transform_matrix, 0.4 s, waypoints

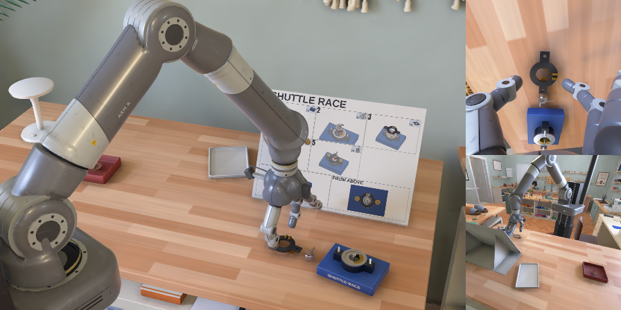R 607 -58 62, 0 0 -100, 99 17 0, 67, tips 0 -48 176, 30 120 161, 0 42 178, -30 121 160. Base. Camera -292 -786 1013, 60 59 -54, 69 -73 -3
matrix: -0.167 0.986 -0.002 0.607 0.986 0.167 -0.001 -0.058 -0.001 -0.002 -1.000 0.062; gripper: 0.067; thumb: 0.000 -0.048 0.176; index: 0.030 0.120 0.161; middle: 0.000 0.042 0.178; ring: -0.030 0.121 0.160
base: 0.000 0.000 0.000

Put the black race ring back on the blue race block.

matrix: -0.166 0.986 0.004 0.608 0.986 0.166 0.000 -0.058 0.000 0.004 -1.000 0.059; gripper: 0.068; thumb: 0.000 -0.047 0.176; index: 0.030 0.125 0.157; middle: 0.000 0.044 0.178; ring: -0.030 0.125 0.156
